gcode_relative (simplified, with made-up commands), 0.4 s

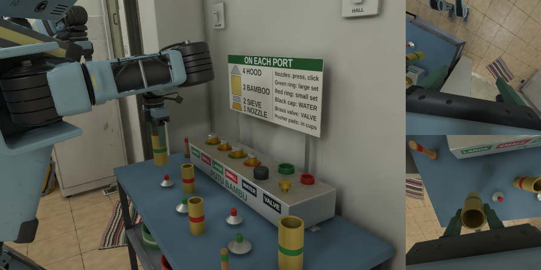R 456 -14 127, 1 0 -100, -15 -99 0, 47. L 362 300 347, 0 1 -100, 0 100 1, 110. Base. Camera -90 -898 463, 61 73 -30, 75 -66 -7

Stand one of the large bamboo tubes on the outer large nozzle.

T1 G91 G1 X45.0 Y-16.9 Z29.0 A-0.1 B0.4 C41.3 S36.9
